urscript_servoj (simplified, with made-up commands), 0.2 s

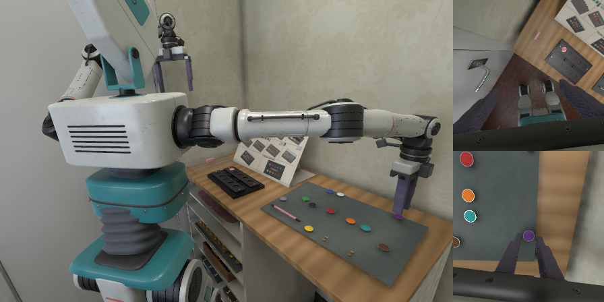R joints 57 95 -76 45 -75 79 -95, 220 -792 52, 0 0 -100, 70 -72 0, 32. L joints 135 6 -99 57 -49 111 -125, 439 37 436, 0 0 -100, 0 -100 0, 128. Torso joints 351. Base. Camera -470 -430 480, 91 26 -33, 25 -97 -7
right: servoj([0.9982, 1.6530, -1.3182, 0.7877, -1.3068, 1.3809, -1.6554])
right: rq_move(192)
left: servoj([2.3626, 0.1063, -1.7216, 0.9935, -0.8570, 1.9400, -2.1770])
left: rq_move(0)
set_torso([0.351])
set_base([0.000, 0.000, 0.0000])

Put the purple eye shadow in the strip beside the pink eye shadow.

right: servoj([0.9966, 1.6565, -1.3188, 0.7995, -1.3112, 1.3746, -1.6468])
set_base([0.000, 0.000, 0.0001])
